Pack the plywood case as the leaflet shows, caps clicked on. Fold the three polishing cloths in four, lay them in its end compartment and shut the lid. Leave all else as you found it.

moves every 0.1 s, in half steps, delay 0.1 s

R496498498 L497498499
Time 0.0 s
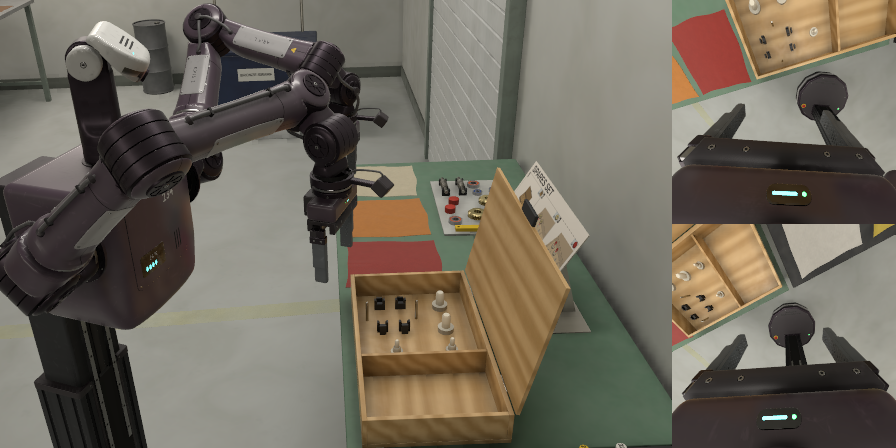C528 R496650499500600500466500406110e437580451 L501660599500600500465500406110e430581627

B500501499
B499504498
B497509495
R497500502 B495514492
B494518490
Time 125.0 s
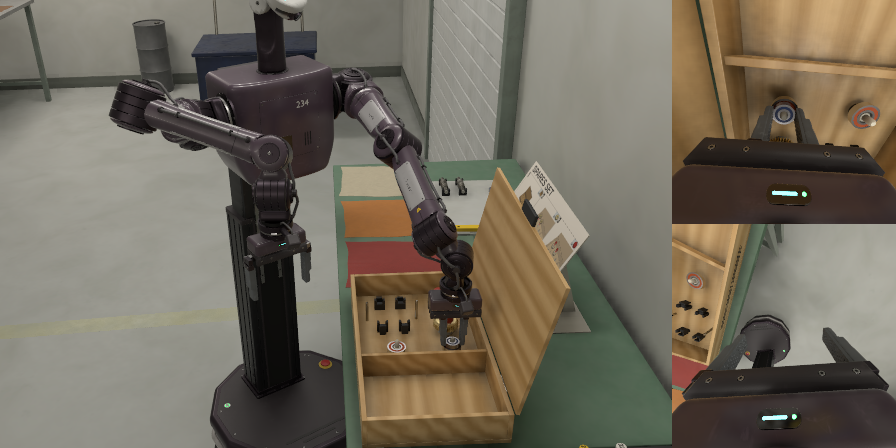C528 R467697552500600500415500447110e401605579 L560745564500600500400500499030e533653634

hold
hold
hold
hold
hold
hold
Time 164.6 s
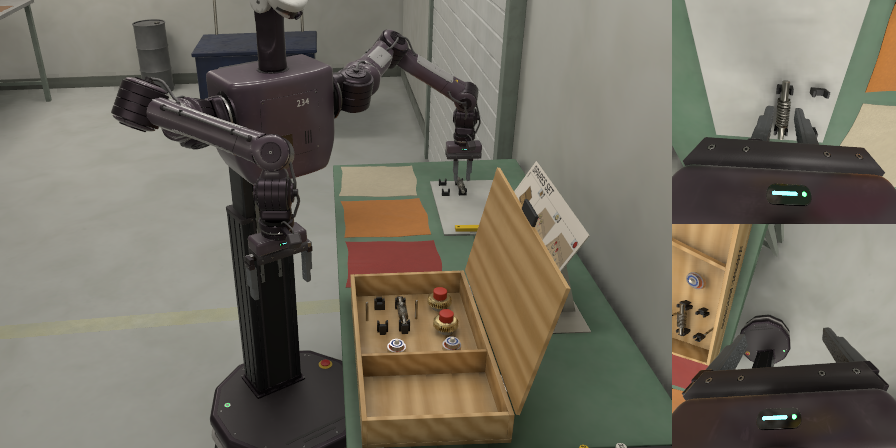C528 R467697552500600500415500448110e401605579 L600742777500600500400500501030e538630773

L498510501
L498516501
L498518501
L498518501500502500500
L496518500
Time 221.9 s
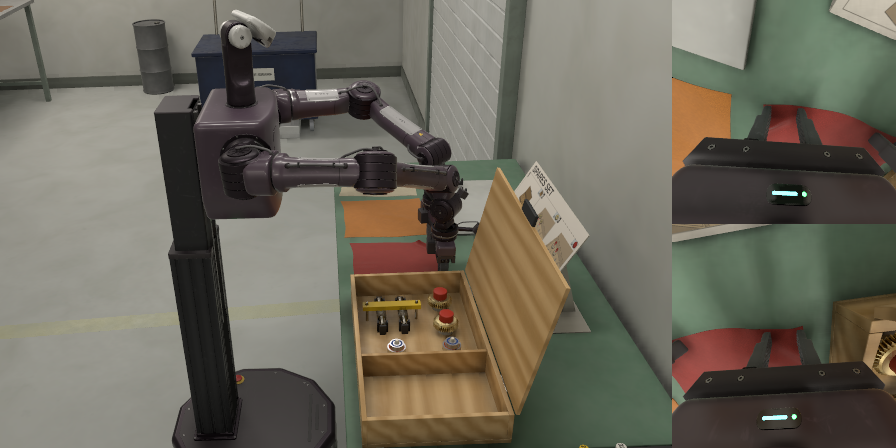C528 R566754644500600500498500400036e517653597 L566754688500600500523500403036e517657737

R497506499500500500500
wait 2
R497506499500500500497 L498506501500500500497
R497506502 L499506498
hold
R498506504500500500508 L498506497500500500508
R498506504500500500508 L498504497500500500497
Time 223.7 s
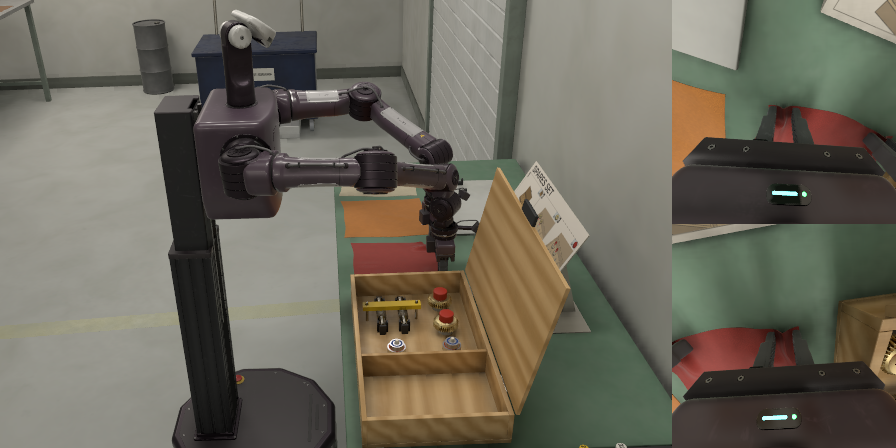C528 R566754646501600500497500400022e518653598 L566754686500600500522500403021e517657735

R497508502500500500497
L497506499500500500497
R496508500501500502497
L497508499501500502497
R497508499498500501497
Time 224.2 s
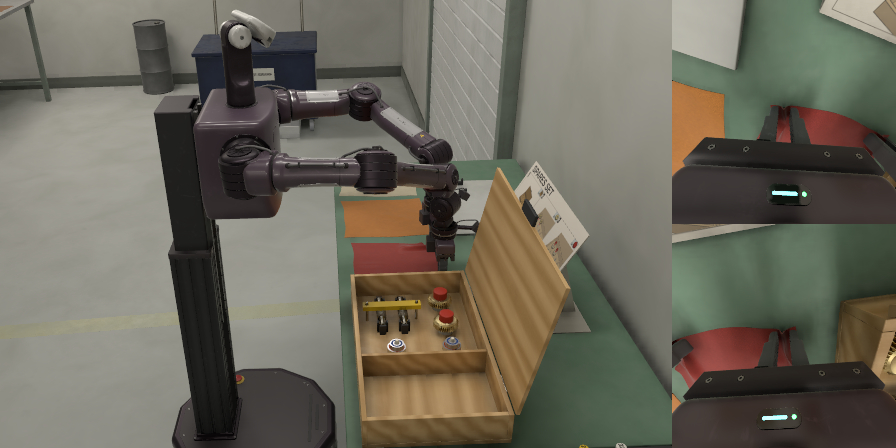C528 R566754646500600500498500400016e518653598 L566754686500600500522500403013e517657735

L497506502500500500497
R497508499500500500497
L497508502500500500497
R496508498500500500497
L497506502501500502497
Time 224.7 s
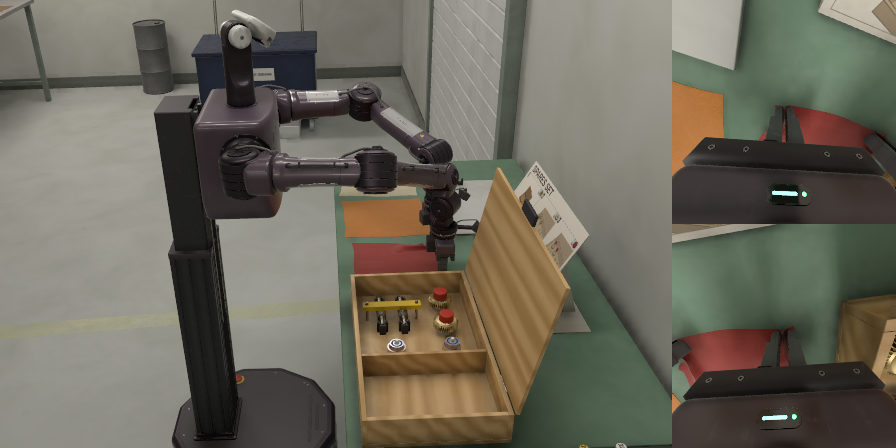C528 R566754647501600500498500400006e518653599 L566754686501600500522500402004e517658735

R496508498500500500497
hold
hold
R495500496 L495500503
R492492495 L492490503502502499508
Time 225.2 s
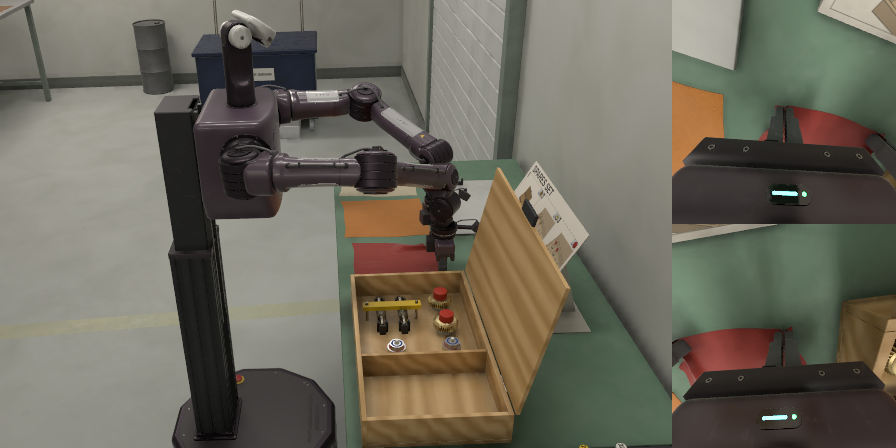C528 R566754647501600500498500400003e518653598 L566754686500600500522500402002e517658734

R491478496499498498508 L490478504501504497500
R486464497498496497500 L486466504501504497500
R479458497498494497500 L479458504502506496500
R475456497498494497500 L473456503504510495500
R468458499498494494500 L469456503504512495500
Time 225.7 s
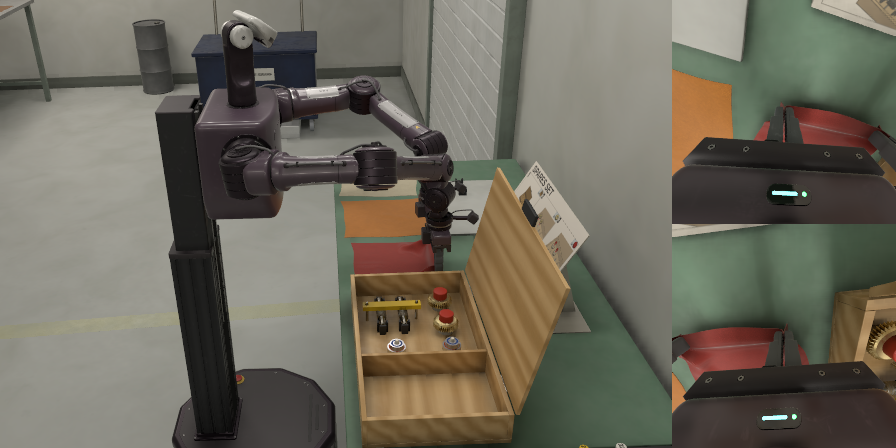C528 R563746647503600500502500400003e517649594 L563746686503600500517500401003e516654739

R464460499498492494500 L464460504501512494500
R460466497498492494500 L460466504501510494500e490464521
R457470499497492495500e488476481 L457470503503512493500e491458513
R454474498498492497500e490476485 L454474503504512495500e489468516
R452478499498492497500 L450478503502510496500
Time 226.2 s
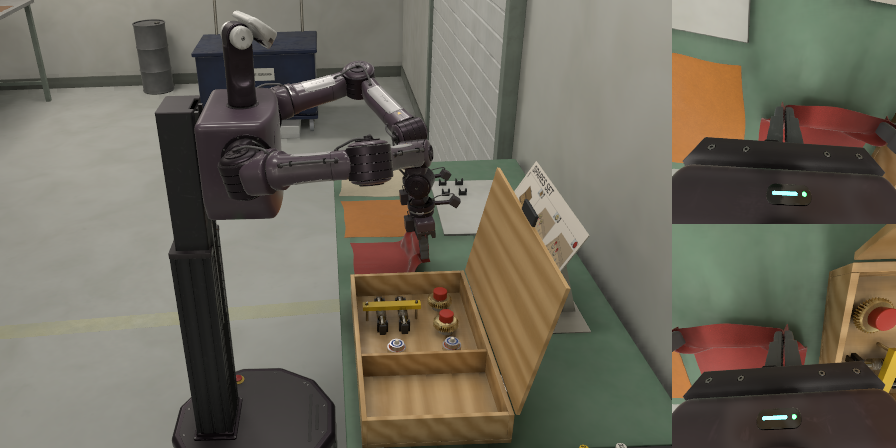C528 R552736647509600499509498400003e513642587 L553736686509600501505501400003e513645746

R450482499500492496500 L450482503502510496500
R450484499498494494500 L450486503502510496500
R448490497497494495500 L449490502502510496500
R447494498497492495500 L447494503504512495500e493480507
R448498500500492496500 L447498505504512495500e493480504
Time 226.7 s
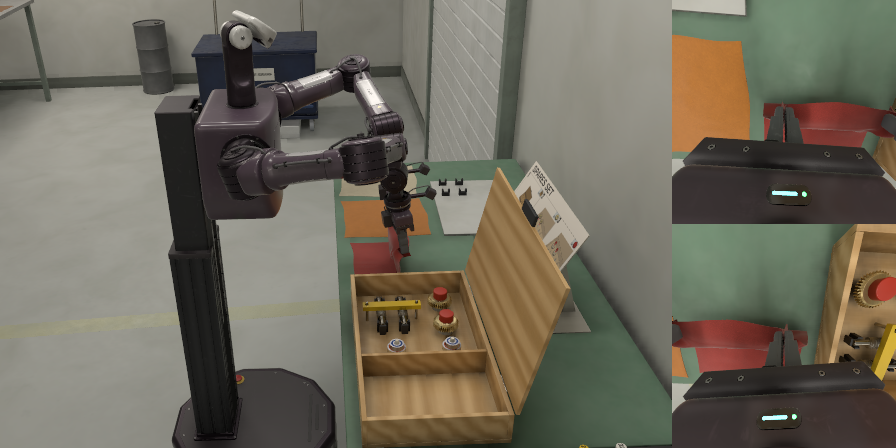C528 R539732647514599499516497401003e510639581 L539732686513599502496502400003e510641751

R447502498500492496500 L446502504501510494500e495498508
R447508498497492495500 L447508503502510496500e502534515
R450512499497492495500 L448514504502510496500e506574517
R450518499497492495500 L452518507504512495500e506584513
R452522499497492495500 L457524506503514493500e503562505
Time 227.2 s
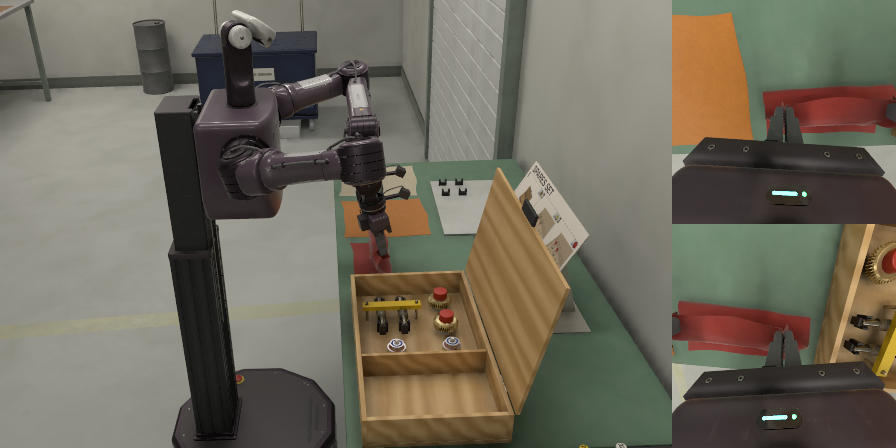C528 R525734647519598500523496403003e510639579 L525734686518598501486504401003e510646755

R456528497497492495500e511538502 L458530505503514493500e500542504
R459534495498492494500e510574494 L461534506503514493500e502536499
R465538494497492495500e508574495 L467538504504512495500e502536496
R475538494497494495500e507552503 L473536503503508498500e501532494
R481536496e504532507 L479534504503504498500e501532494
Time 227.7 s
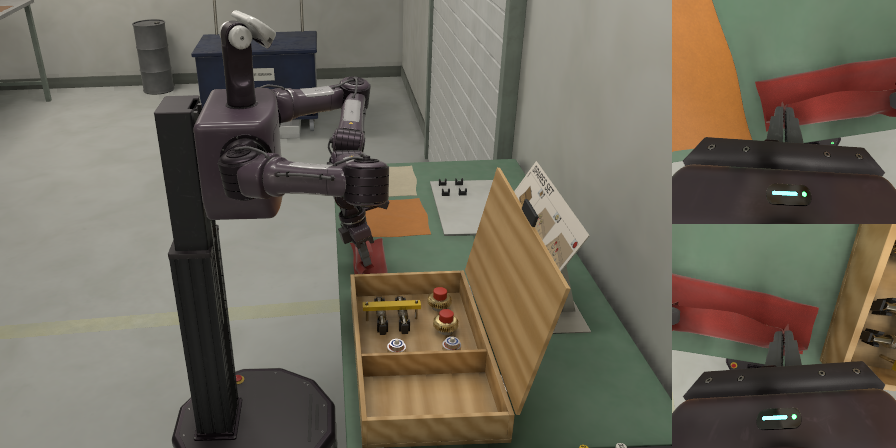C528 R515743647524597501530494405003e512650579 L515743686524597500474506404003e510659756

R486532497e505512508 L484532505e500530493
R491524496e504502510 L489524505e499524498
R492516495e505500508 L493516504
R496510493 L496510505
hold
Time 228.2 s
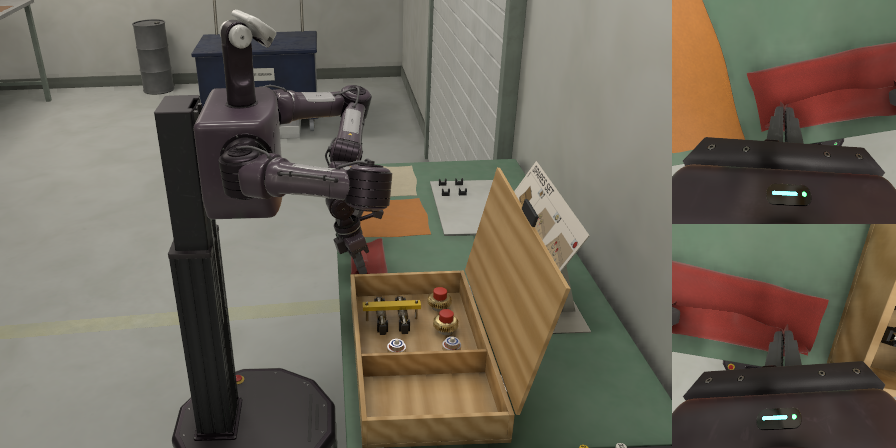C528 R512749647525597501531493405003e513654581 L513749686525597500473507404003e510665755

hold
L498500504
R500500496
R502494496498498504500 L500494504502500503500
R507486496499498506500 L508488505502502506500e499482506
R512480497498498511500 L512480504502502511500e500466504
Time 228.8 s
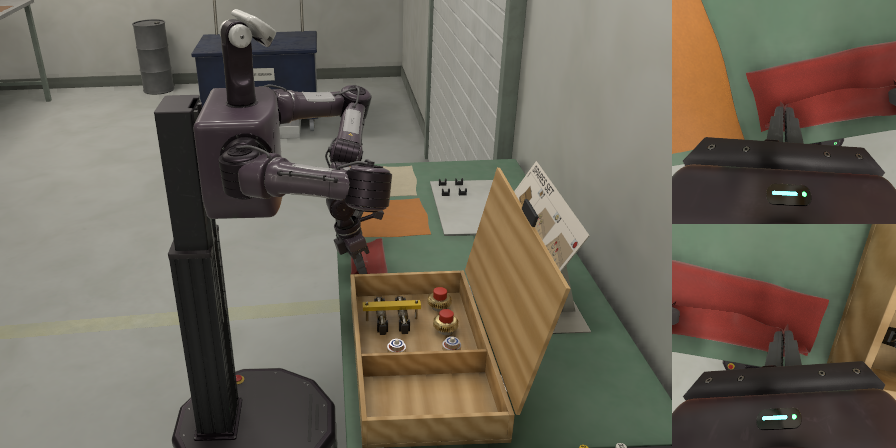C528 R513749647524597502531494405003e513654581 L513749686524597499473506404003e510665755

R514474496496496517500e495466496 L517472504502502515500e501452502
R521466496495496522500e496450500 L521466503504504521500e502446499
R526462496496494524500e494458502 L525464503504504526500e501446494
R531462497497498518500e496462505 L533462503503502519500e498448494
R538466497499502513500e498460511 L537464503501498513500e497452492
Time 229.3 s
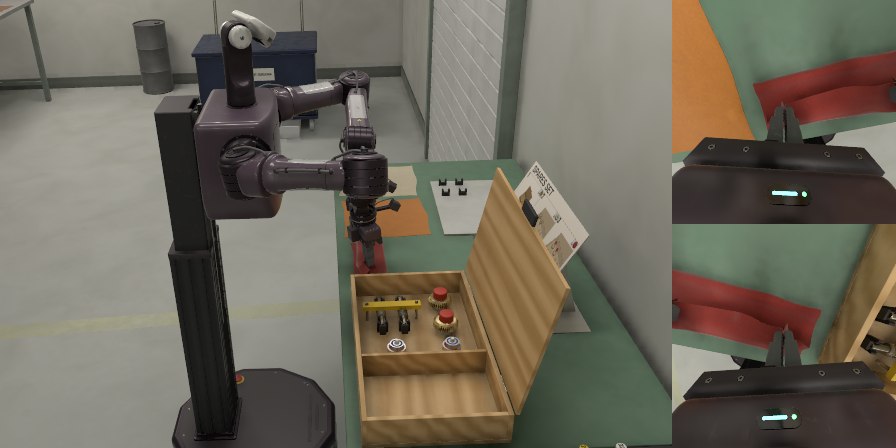C528 R518741648508600501536498407003e511645579 L518741686508600500470502405003e510653756

R543470497498506508500e499470513 L542470502503492508500e500454486
R544474496498512504500e500484512 L544474503502488503500e501460483
R547476496497514502500 L547476503501488502500e500470486
R550480497499512503500 L549480502501488502500
R550486497499512503500 L552486503501488502500
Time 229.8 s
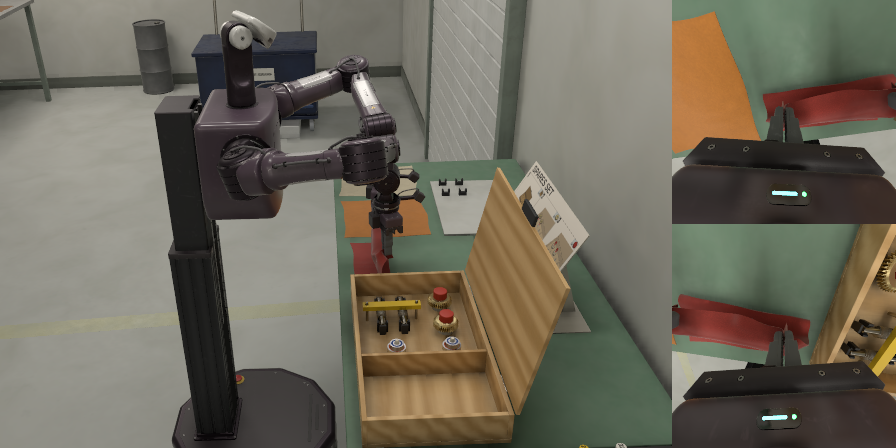C528 R530733647501600500528499404003e510638581 L530733686501600500477500403003e510641753

R552494496498512501500 L553494502501488502500
R551504498498512501500 L550504501501486502500
R550512497499514498500 L550512501502484499500
R548518498499514498500 L549518502502480499500
R548522498500516500500 L548522501500478500500
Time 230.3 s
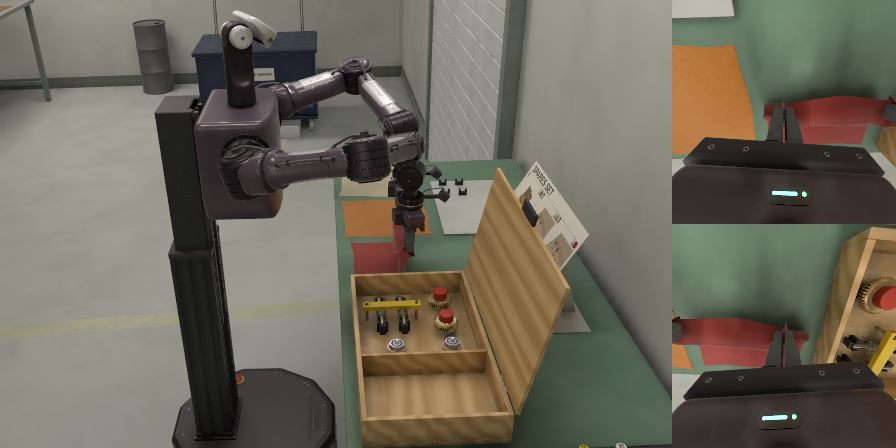C528 R545733647500600500517500401003e512640585 L545733686500600501489501401003e512642748

R546526497500516500500 L546526502499480498500
R544528498499516498500e512516530 L545528500501482497500
R539532499499512498500e512518535 L540532500502484499500
R536536496500508500500 L536536501500488500500
R529538498500506500500 L529540501500490500500
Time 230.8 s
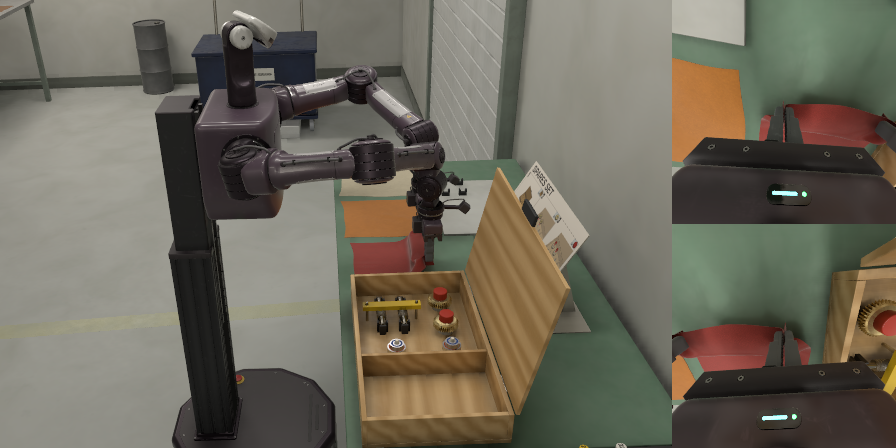C528 R557741647500600500503500400003e515644592 L558740686500600501507501400003e515648741

R522538498499506498500 L523538502500490500500e508520471
R517534497499504498500 L517534501501490497500
R512528497500504500500 L513528501501492497500
R508522497 L508522502
R506514498 L507514503500496500500
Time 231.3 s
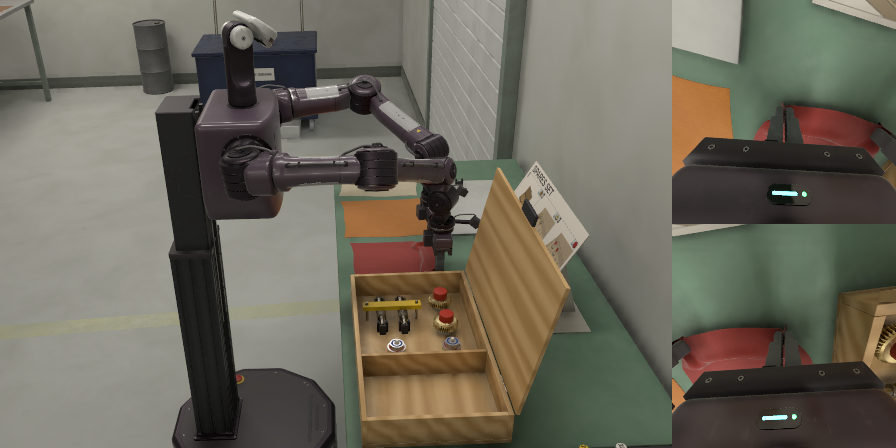C528 R564750647499600500498500400003e517651597 L564751686500600501516501401003e517653736

R502506499
hold
L498498501
hold
R498500497 L498500501
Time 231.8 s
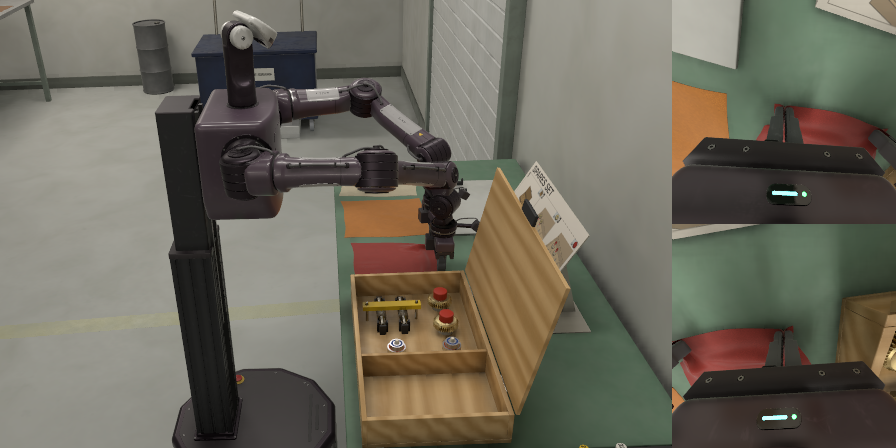C528 R565753647499600500498500400003e518653598 L565752686500600500518500402003e517655735

R498502497
L497502502
R496502498 L497504502
R497504499
R499504498 L498502501
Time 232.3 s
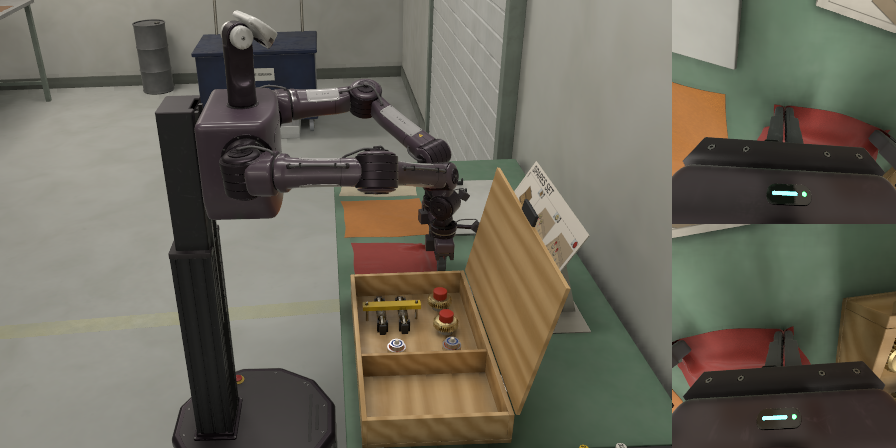C528 R565753647499600500498500400003e518653598 L565753686500600500518500402003e517655735

R498504497 L498502501
L497502502
hold
hold
R500504496497500499539 L500502504500500500539
R500504493 L502502506
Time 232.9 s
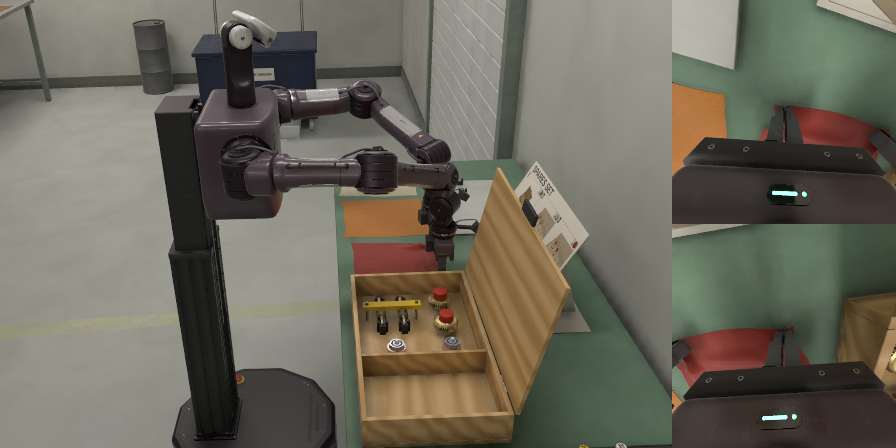C528 R565754647500600500498500400003e518653599 L565754686500600500518500402003e517655735

R502504489500502500500 L502502511
R503504486500502500500 L504502514
R502504489 L507502512
R502504489 L506502510
R504504491 L503502508
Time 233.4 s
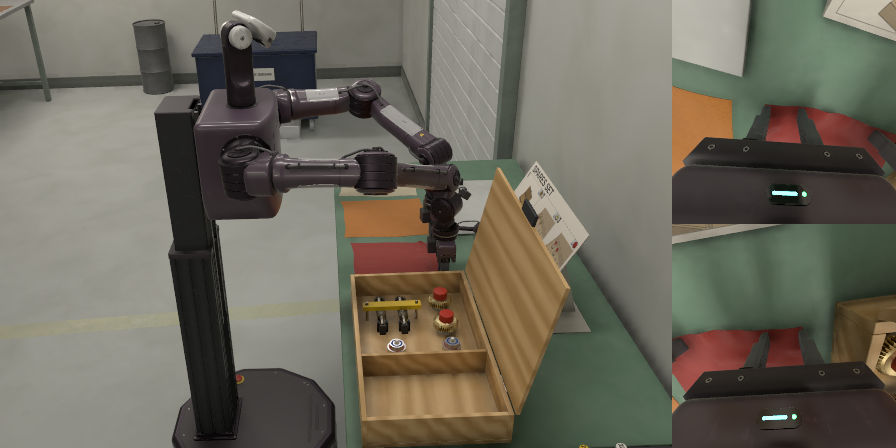C528 R566754645500600500498500400042e518653598 L567754689500600500518500402041e517655736

R502504492 L502502506
hold
hold
hold
R497490499 L498488501
R496476498 L498472501
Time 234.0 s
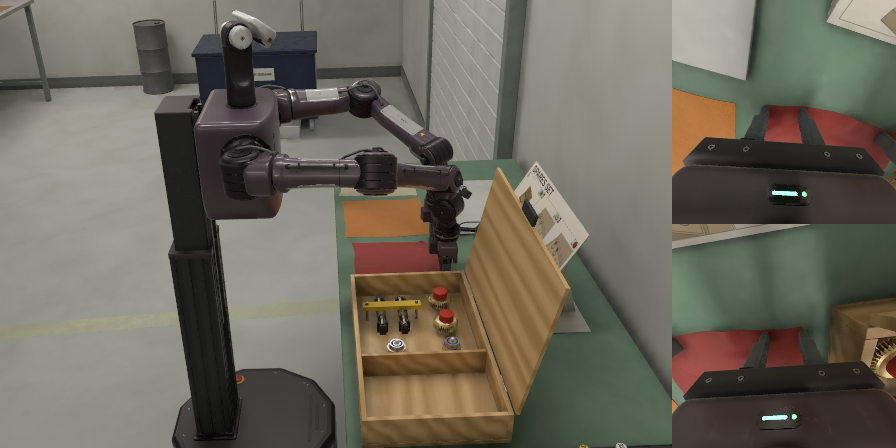C528 R567754644500600500498500400042e517653597 L568754690500600500518500402041e517655736

R493462500500496500500 L493460500500506500500
R483458499500492500500 L484458501500512500500
R478466499500482500500 L478468502500520500500
R476480496500472500500 L475480502500528500500
R476488496500468500500e496482493 L475488502500534500500e498482504
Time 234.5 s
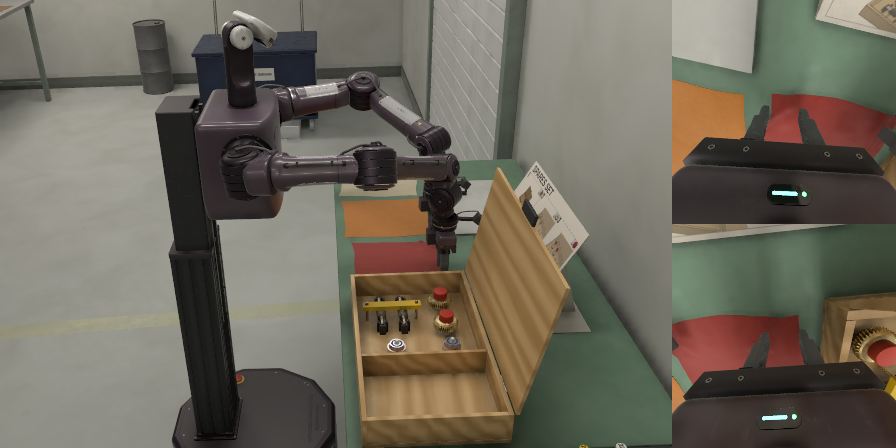C528 R565745643500600500505500400042e516648594 L565745690500600500509500400042e516650740

R477492498500468500500 L478492502500534500500
R477490498500468500500 L478492502500534500500
R477492498500468500500 L478492502500534500500
R480492498500468500500 L479490504500534500500
R482492497500468500500 L481492503500534500500
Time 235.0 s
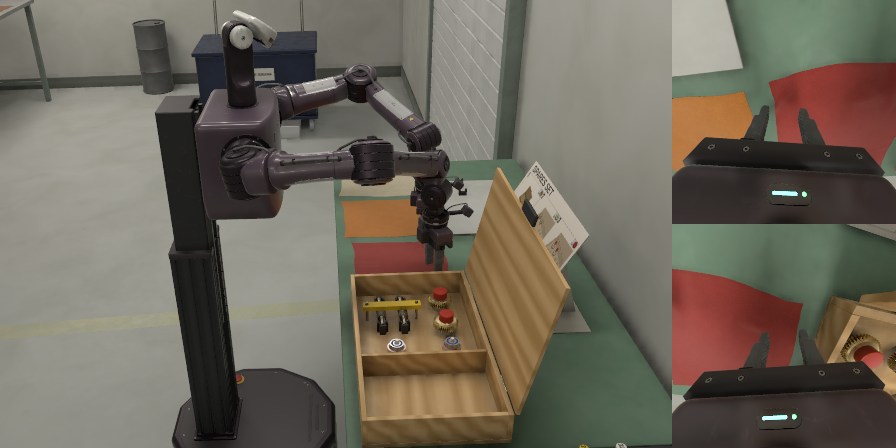C528 R559743642500600499536499407042e515644590 L559743691500600500476500403042e514646743

R482492497500468500500 L479494501501534502500
R482492497500470500500 L481492503501532502500
R482492497500468500500e497484502 L482490502500532500500e497484502
R482492497500468500500 L482492502500534500500
R482492497500468500500 L481494503500534500500
